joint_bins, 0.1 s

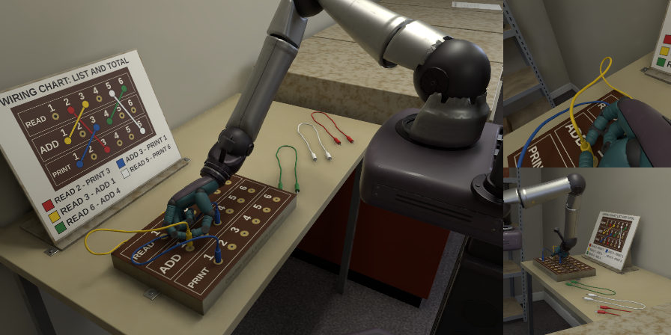R joints 19 75 35 103 -107 -26 78, 429 275 64, -47 58 -66, 78 63 0, 1, tips 17 36 106, 19 58 108, 7 45 63, -10 43 56, -22 42 51. Torso joints 794. Base. Camera 4 734 612, 44 -73 -52, -85 -52 0

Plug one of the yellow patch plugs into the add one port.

128 128 128 127 128 128 128 0 128 128 128 128 127 127 128 128 128 128 128 128 128 128 128 128 128 128 128
